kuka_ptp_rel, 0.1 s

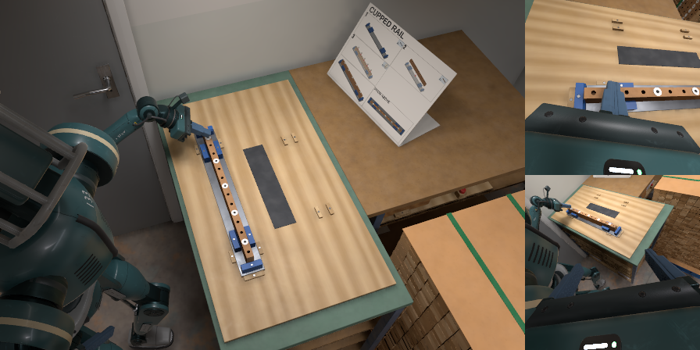R joints 19 67 38 136 -54 92 -3, 275 -239 380, 35 71 -61, 89 -45 0, 110. L joints -33 19 57 128 -121 67 -19, 300 515 94, 77 12 -63, 15 -99 0, 0. Torso joints 459. Base. Camera 510 -458 1248, -2 58 -82, 100 3 0

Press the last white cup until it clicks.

L: GRIP(0.3)
